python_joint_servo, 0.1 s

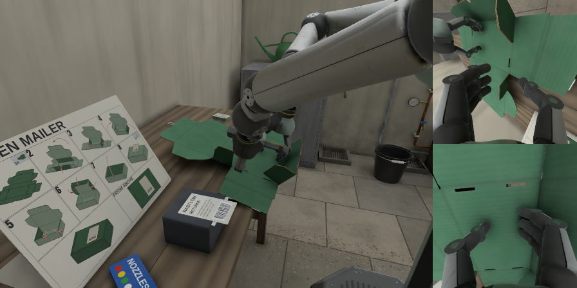R joints 83 17 -109 101 -68 -25 -7, 495 -44 21, 24 0 -97, -97 2 -24, 50, tips 0 -35 144, 23 33 147, 0 33 147, -23 34 146. L joints 90 62 -116 105 -27 17 39, 533 179 111, 18 -67 -72, 18 74 -64, 49, tips 0 34 145, 23 -33 147, 0 -32 146, -23 -33 146. Torso joints 822. Base. Camera 384 833 460, 31 -85 -43, -94 -34 -1
right.servo_j([1.441, 0.305, -1.902, 1.762, -1.190, -0.432, -0.114])
right.gripper.move(0.050)
right.move_thumb(0.000, -0.035, 0.144)
right.move_index(0.023, 0.033, 0.147)
right.move_middle(0.000, 0.033, 0.147)
right.move_ring(-0.023, 0.034, 0.146)
left.servo_j([1.578, 1.076, -2.032, 1.837, -0.478, 0.296, 0.685])
left.gripper.move(0.049)
left.move_thumb(0.000, 0.034, 0.145)
left.move_index(0.023, -0.033, 0.147)
left.move_middle(0.000, -0.032, 0.146)
left.move_ring(-0.023, -0.033, 0.146)
torso.move(0.822)
base.move(0.000, 0.000, 0.000)

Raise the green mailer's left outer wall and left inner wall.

right.servo_j([1.428, 0.305, -1.911, 1.748, -1.168, -0.443, -0.132])
right.gripper.move(0.052)
right.move_thumb(0.000, -0.036, 0.145)
right.move_index(0.023, 0.037, 0.148)
right.move_middle(0.000, 0.034, 0.147)
right.move_ring(-0.023, 0.032, 0.147)
left.servo_j([1.546, 1.183, -2.060, 1.873, -0.473, 0.313, 0.590])
left.move_index(0.023, -0.033, 0.146)
